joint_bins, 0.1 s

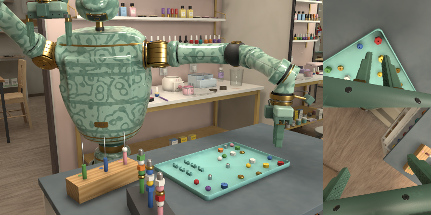R joints 143 23 -93 95 -93 125 -149, 403 -74 389, 0 0 -100, 0 100 0, 110. L joints 112 78 -113 64 128 -98 -79, 445 641 82, -1 -1 -100, 100 -6 -1, 20. Torso joints 263. Base. Camera 1378 374 410, -97 -9 -23, -9 100 -1

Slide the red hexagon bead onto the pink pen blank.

128 128 128 128 128 128 128 255 128 127 128 126 128 128 127 46 128 128 128 128
